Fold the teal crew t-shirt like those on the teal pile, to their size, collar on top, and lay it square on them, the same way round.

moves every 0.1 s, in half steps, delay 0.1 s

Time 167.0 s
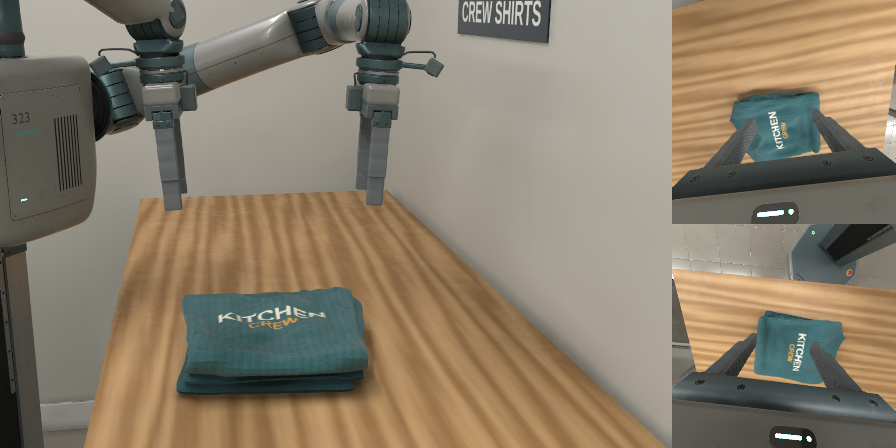C514 R439566557506600500488501599088e394466487 L512568572494600499512500401092e490501653

R440598603501500506487 L528604567502500495488
R444606601501500506500 L524610564501500493500e514554554
R448612597501500506487 L520614562501500493491e512554551
R456616590501500506500 L512616555501500493500e510552543
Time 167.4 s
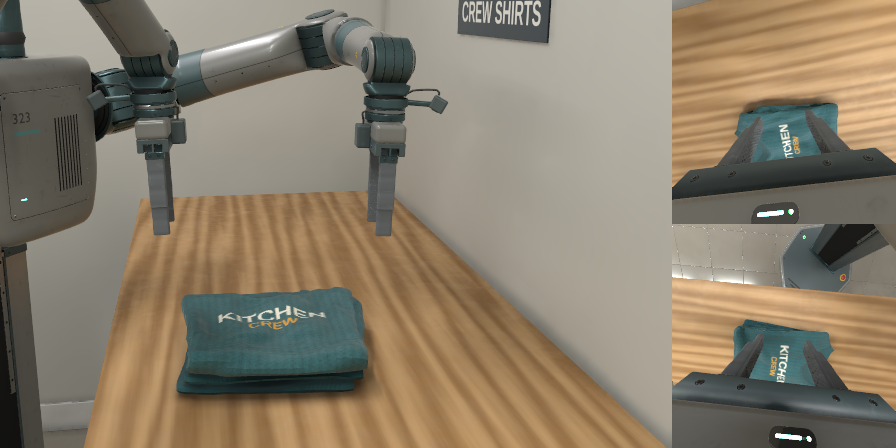C514 R430581572503600499488501599062e407466503 L517584583497600500512500401070e492509662

R464618584501500506497 L506618549502500495497
R472620574 L502614540
R479620566e580562620 L499612535
R482618555e576574602 L498606529
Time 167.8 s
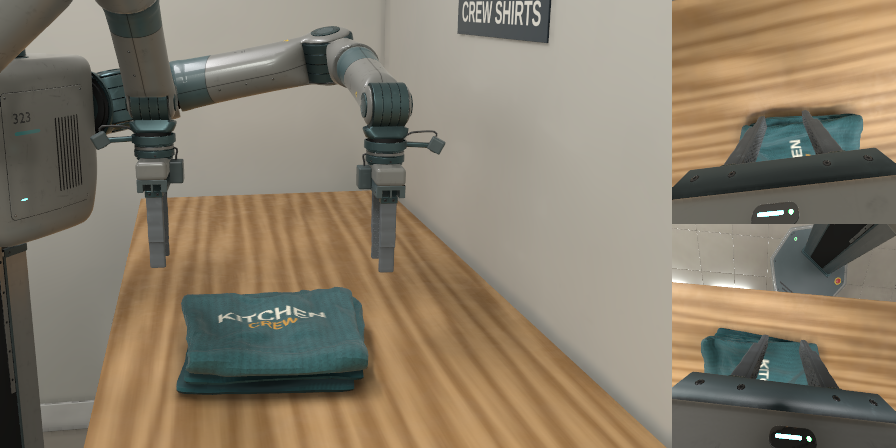C514 R425599585500600499488501599058e422472523 L519602590499600500512500401067e494517669

R485614547500500500496e579600569 L496602525499500498497
R487604539e580626529 L495592521
R491592530e574638498 L494580515
R494564519502500499500e551608486 L496554509
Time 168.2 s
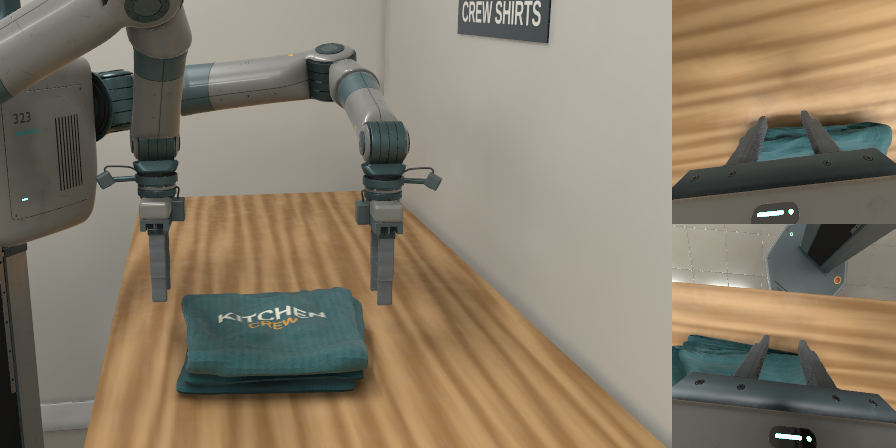C514 R424617593499600499488501599054e434485536 L518618594500600500512500401064e495525672

R496536509
L496508502
R496502502
hold
